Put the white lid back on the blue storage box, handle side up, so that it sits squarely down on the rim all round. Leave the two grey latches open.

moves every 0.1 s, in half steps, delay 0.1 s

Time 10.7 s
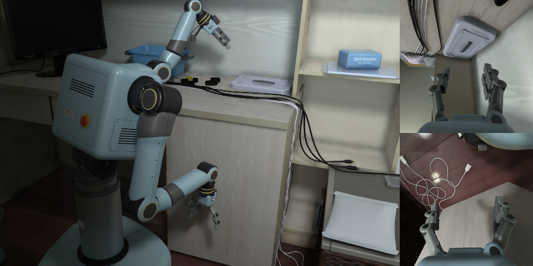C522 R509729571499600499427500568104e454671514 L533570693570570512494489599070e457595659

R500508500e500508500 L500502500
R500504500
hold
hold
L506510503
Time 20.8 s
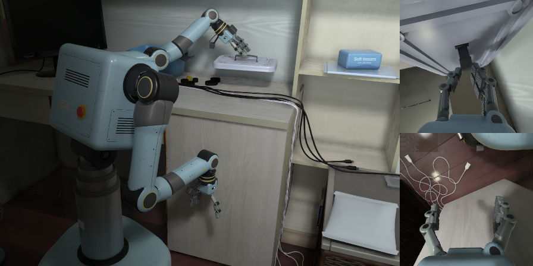C522 R510715572500600500427500568104e455662514 L554578693574567497530471591022e455581656

R499462498e500460500 L500468500e490440494
R496476497498500501500e500462500 L501480502e490452494
R496494497 L501498502
L500504500
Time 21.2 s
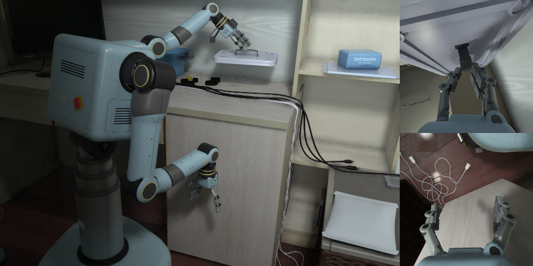C522 R509709572500600500427500568104e455653514 L555573693574567497530471591022e452568655

L500504500498500501500
L499494498
hold
L494494501
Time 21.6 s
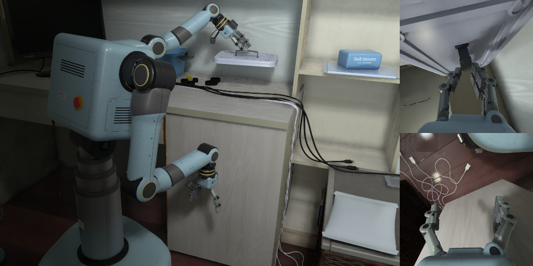C522 R509709571500600500427500568104e454652514 L555574693574568497530472591022e452568655

L485492506
L468486517
L449480527
L431474536500498500500
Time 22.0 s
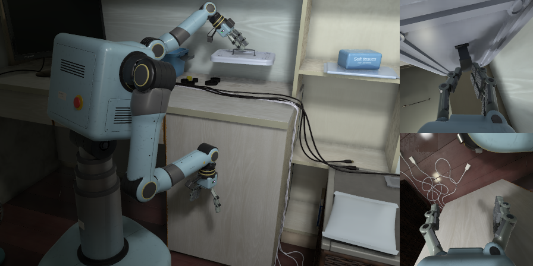C522 R509709571499600500427500568104e454652514 L550572696574568497530471591022e451571656

L420470540
L412468544500498500500
L410468548
L410470548
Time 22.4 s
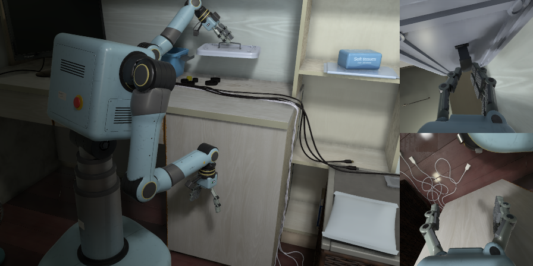C522 R509709571499600500427500568104e455652514 L533566705574567499528471591022e446577663

L410474548
L409480546
L410484548
L410488548500502500500
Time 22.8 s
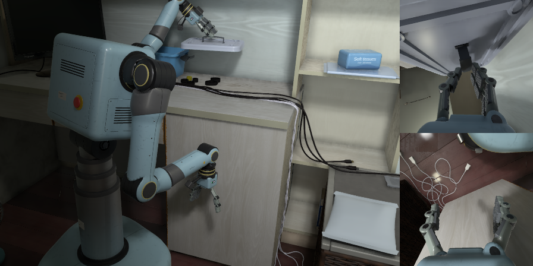C522 R509709571499600500427500568104e455652514 L514562715574567499528471591022e436580672

L408494549500504500500
L408500549500506500500
L409504550500506500500
L409508550498506501500
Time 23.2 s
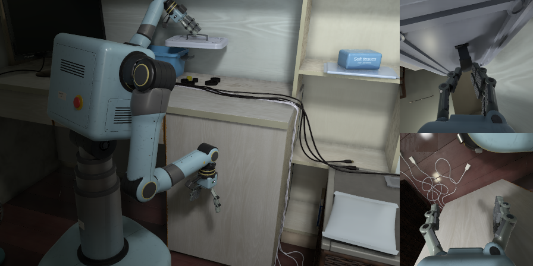C522 R509709571499600500427500568104e455652514 L494561725574567496531471590022e424581681

L409510550498506501500
L409514550500506500500
L410514548502506499500
L410514548501506502500
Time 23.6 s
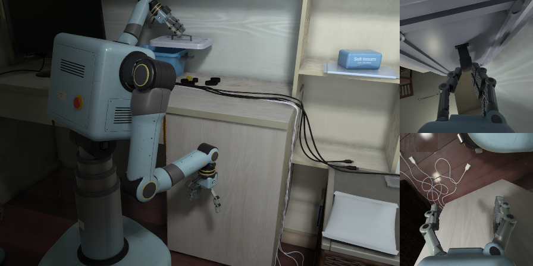C522 R509709571500600500427500568104e455652514 L475564736573567492536471589022e410581688

L409516546501506502500
L411516542500504500500
L419516539500502500500
L431512532
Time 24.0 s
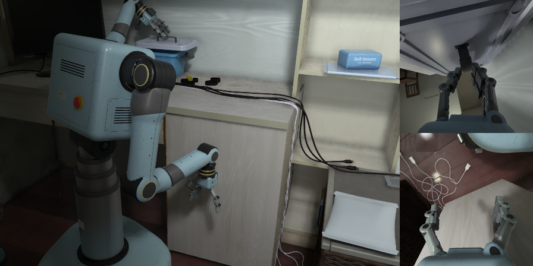C522 R509709571500600500427500568104e455652514 L456568745573567489539471587022e397579692

L450508522
L470506511
L487502505
hold
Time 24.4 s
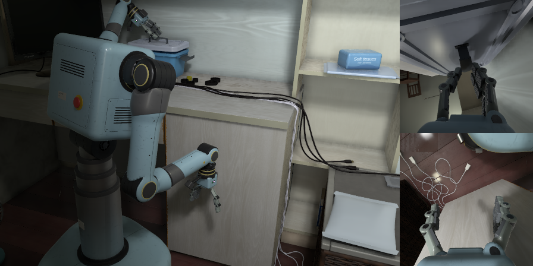C522 R509709571500600500427500568104e454652514 L446570750573568489539471587022e390578694

hold
L501498497
hold
hold
hold
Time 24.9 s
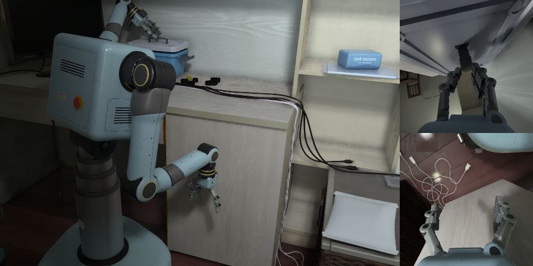C522 R509709571500600500427500568104e454652514 L446570750573568490539471587022e389578694

hold
hold
L499496498
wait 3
L502504499500502500500
L503510501500504500500
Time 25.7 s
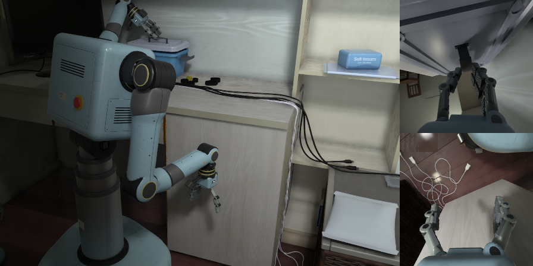C522 R509709571500600500427500568104e454652514 L446570750573568489540471587022e390578694

L503514501
L502516499500502500500
L499516498
L500518500
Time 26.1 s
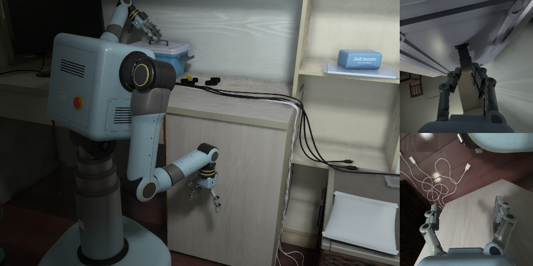C522 R509709571500600500427500568104e454652514 L447573750572568488541471586022e390579693

L500520500
L500520500
L499518498
L499518498
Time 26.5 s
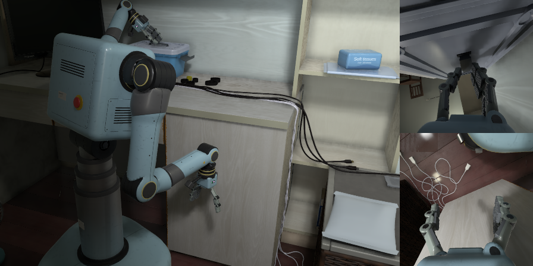C522 R509709571500600500427500568104e454652514 L447577750572568488542471586022e389582693

L500518500
L498520501
L500514500
hold
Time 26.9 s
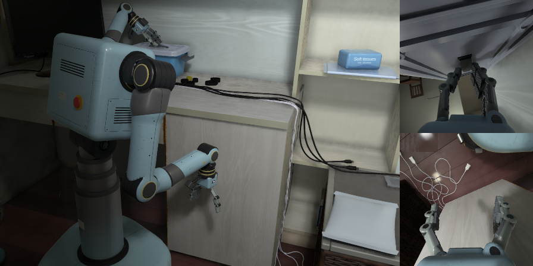C522 R509709571500600500427500568104e454652514 L447580750573568488541471586022e388585693

hold
L500500500
L499492498498500501524
L499488498
L499488498
L500492500
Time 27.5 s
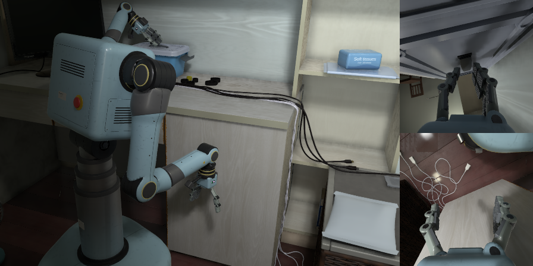C522 R509709571500600500427500568104e454653514 L447579750573568487542472587034e388584693

L500492500
L500484500
L501476497503500501524
L501468488
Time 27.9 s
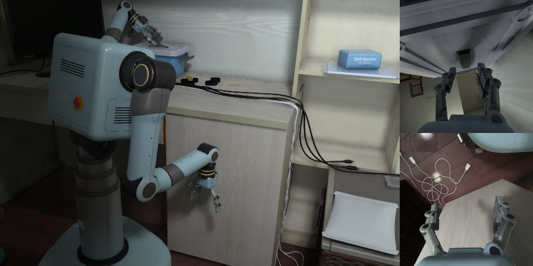C522 R509709571500600500427500568104e454652514 L447577750572568487542472587046e389582693

L502464478504500498500
L504462457507500496500
L508466437509500495500
L509464423511500494500
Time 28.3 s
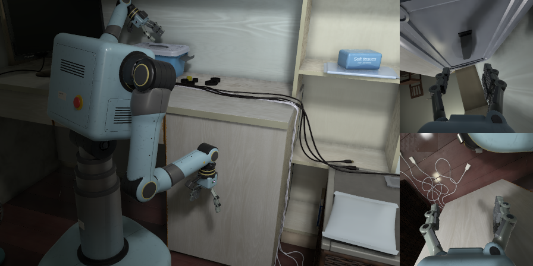C522 R509709571500600500427500568104e454652514 L448570745573567490541469586070e388583693

L510464420511500494500
L508466426508502494500
L508472437506502494500
L505480454505502497500
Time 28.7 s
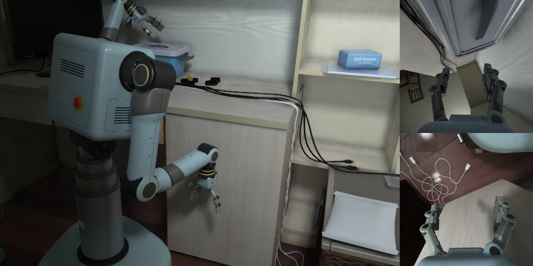C522 R509709571500600500427500568104e454652514 L450563729576565496539460583070e383590692

L505486470504502498500
L503492485
hold
hold
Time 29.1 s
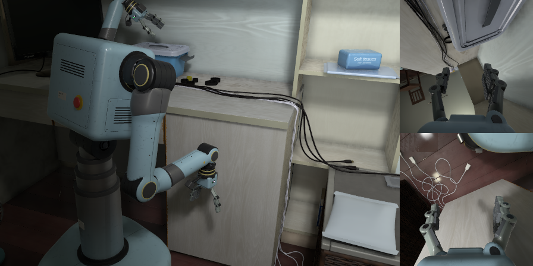C522 R509709571500600500427500568104e454652514 L451560722576564497539457581070e382591692

hold
hold
hold
hold
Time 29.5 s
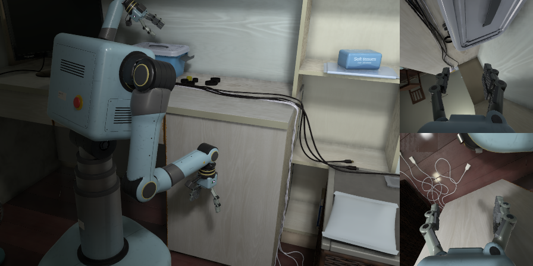C522 R509709571500600500427500568104e454652514 L451560722576564497539457581070e382591691

hold
hold
hold
hold
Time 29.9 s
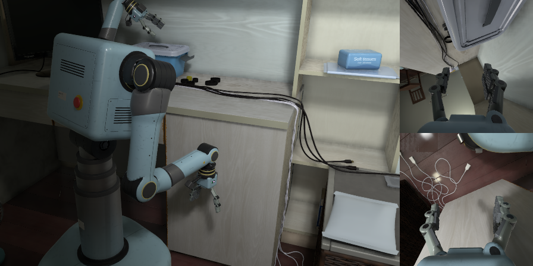C522 R509709571500600500427500568104e454652514 L451560722576564497539457581070e382591692

done
